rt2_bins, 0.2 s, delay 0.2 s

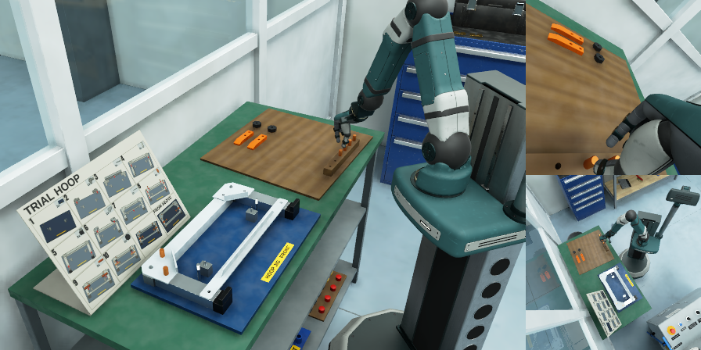R 114 -452 910, 0 0 -100, 8 -100 0, 10, tips 15 29 124, 15 65 125, 7 43 74. Base. Camera 817 875 1746, -25 -80 -55, -95 30 1

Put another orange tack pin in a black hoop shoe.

0 127 128 117 128 129 127 228 128 128 128 128 128 128 128 128 128 128 128 128
